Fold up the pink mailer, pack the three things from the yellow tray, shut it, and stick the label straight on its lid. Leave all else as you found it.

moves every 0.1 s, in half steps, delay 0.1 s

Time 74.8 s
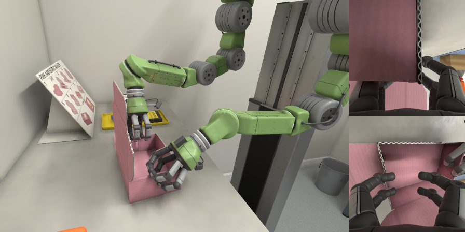C523 R473584387514592463538461416043t518471630i518530630m482530631r482470631e528533450 L488587345423556467539500408005t519516630i518494626m482497629r482508628e610545381

L501496503t500502500i500497500m500498500r500501500
L503490499t500501499i500497500m500498499r500502500
L500486494501498498500t500504499i500493501m500493500r500507500
L499480491506498487500t500505501i500491503m500487501r500509501
R508528502r500492504 L496472492510500474500t499503500i500491503
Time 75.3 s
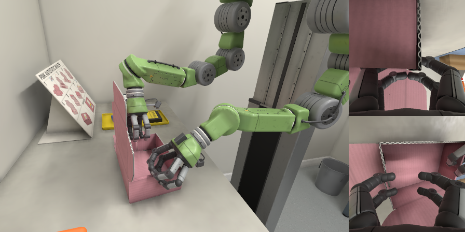C523 R472584387514592463537461416043t518471630i518530630m482530631r482472630e529533450 L489585345425558468540500408015t519520630i518490626m482492629r482512629e609543381

R506512502 L493460496514502469500t499499500i500494503
R503490503 L493458502515500467500t499497500i500496502r500503501
R503460503 L491472516514500469500t500497500i500498502
R500436506496500499500t500500501r500498500 L489490534512500470500m500499500
R492448525505500504500t500503499r500504497 L487500548512500470500i500499501
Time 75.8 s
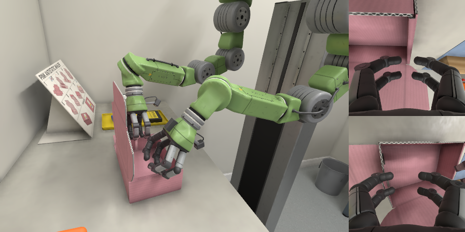C523 R472579387516591463536459416047t519467633i518530630m482530631r482464634e528530451 L487578346444579476540501408022t518520630i518482630m482481631r482519630e596537378

R484478549515500505500t500504498r500506497 L484502556514500469500
R473498571523500507500r500505497 L483512551515500467500
R464504585528500511500 L484522543515500467500
R463512589526500511500 L491538529515502467500
R464518587522500509500 L496552518515502467500
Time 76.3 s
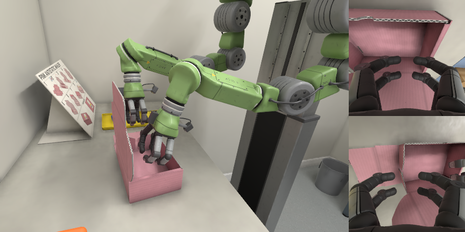C523 R466575404509597478538476411043t519470631i518530630m482530631r482470631e527527453 L484581359469594487540500408022t518519630i518481631m482481631r482519630e577531376

R467534582515500507500 L499562510515500467500
R471550577 L499562508514500469500
R475564565504500501500 L500558506513500473500
R478572554 L501552504509500478500
R488572536 L501542503506500487500
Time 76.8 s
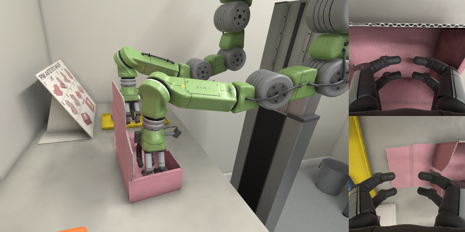C523 R457587423506599487539486409043t519470631i518530630m482530631r482470630e526533457 L483597362496600499539500408022t518519630i518481631m482481631r482519630e561528373

R495562522 L502534501
R499536508 L504526499500500500500
L504520499
L504522499t500500501
hold
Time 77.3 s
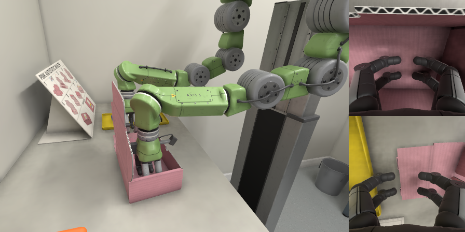C523 R456597428506599487539486409043t519470631i518530630m482530631r482470630e526536458 L483602362499600500539500408022t518519629i518481630m482481630r482519629e559528373

R499502497 Lr500501502
Lt500500502i500499502m500499502
R501502498
R499510497
R497520495500498500500 Lt500500503r500501503
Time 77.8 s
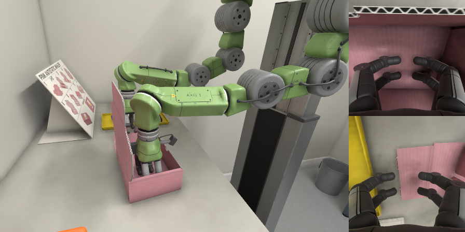C523 R456598428505599487539486409043t519470631i518530630m482530631r482470630e525537458 L483602362499600500539500408022t518519629i518481629m482481630r482519629e558528373

R497524495 Li500499503m500499503
R498524493 Lt500501503
R499516489 Lr500502503
R503508484
R507506483r500500501 Li500498502
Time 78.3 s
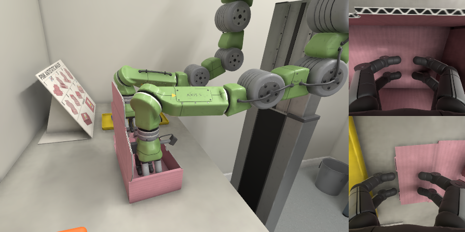C523 R455602426505599487540486409043t519471630i518530630m482530631r482471630e525538457 L483602362499600500539500408021t518519630i518481630m482481630r482519630e558528373

R507506485
R506506489 Lm500498502
R505506491
R504498493
R504490493t500503500 Lt500501503r500503503
